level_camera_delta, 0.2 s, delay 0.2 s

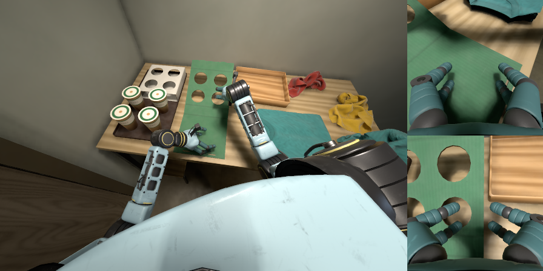R 126 511 535, 2 73 68, 99 8 -11, 44, tips 19 -30 114, 19 30 114, -19 30 114, -19 -30 114. L 12 559 296, 70 64 32, 42 0 -91, 79, tips 19 48 131, 19 -48 131, -19 -49 131, -19 48 131. Base. Camera 1388, 0 87 50, 100 0 0

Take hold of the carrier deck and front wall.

R525467573492485551501t500499500i500501500m500501500r500500500 L500510500500500501501t500500500i500500500m500501501r500497500 B500500500
